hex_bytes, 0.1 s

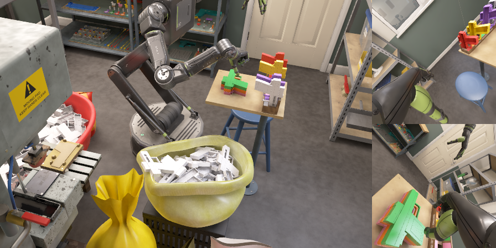R 307 850 1436, 39 92 3, 39 -19 90, 36, tips 15 12 124, 15 82 126, 6 44 74, -10 40 66, -21 39 60. L 415 713 1863, 0 100 0, -88 0 48, 96, tips 15 12 123, 21 -106 124, 4 -106 125, -13 -107 122, -28 -104 102. Base. Camera 975, 3 65 76, 100 -4 0

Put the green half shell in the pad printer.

8137DC8368967958039EB800800800800800800800800800800800800800800800800800800800800800000800800800800800800800800800800800800800800800800800800
